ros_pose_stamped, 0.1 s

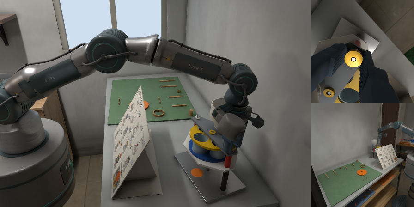R 747 -188 223, 0 0 -100, -88 -48 0, 28. Base. Camera 424 -747 733, 12 86 -49, 99 -15 -1
pose: {position: {x: 0.7467, y: -0.1876, z: 0.2227}, orientation: {x: 0.861, y: -0.509, z: 0.001, w: 0.000}}
gripper: {position: 0.0284}
base: {forward: 0.0000, left: 0.0000, turn_left: 0.000}

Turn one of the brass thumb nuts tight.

pose: {position: {x: 0.7455, y: -0.1810, z: 0.2233}, orientation: {x: 0.728, y: -0.686, z: 0.000, w: 0.001}}
gripper: {position: 0.0236}
base: {forward: -0.0001, left: 0.0000, turn_left: 0.000}
